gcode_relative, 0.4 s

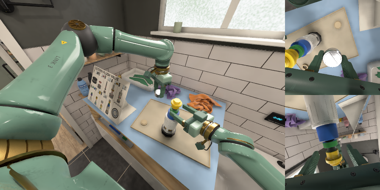R 466 43 1110, 49 85 -18, -86 50 0, 75. L 524 169 1128, 0 -1 -100, 58 81 -1, 48. Base. Camera 122 42 1443, 68 38 -63, 49 -87 0

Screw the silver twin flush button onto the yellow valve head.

T1 G91 G1 X10.7 Y19.1 Z0.3
T2 G91 G1 X-24.6 Y-62.2 Z53.1 A0.0 B-0.2 C-0.4 S37.8
